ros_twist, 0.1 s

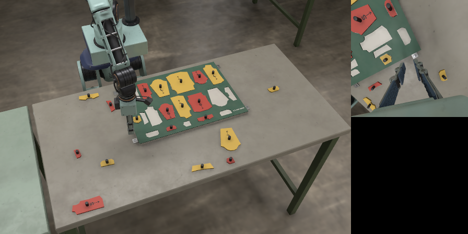R 488 -38 58, -1 0 -100, 98 -21 -1, 30. Base. Camera 1439 -222 1222, -61 24 -76, 35 93 2

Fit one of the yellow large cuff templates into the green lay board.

twist: {linear: {x: 0.166, y: -0.232, z: 0.003}, angular: {x: 0.01, y: -0.01, z: 0.06}}
gripper: {position: 0.030}
cmd_vel: {linear: {x: 0.000, y: 0.000}, angular: {z: 0.00}}
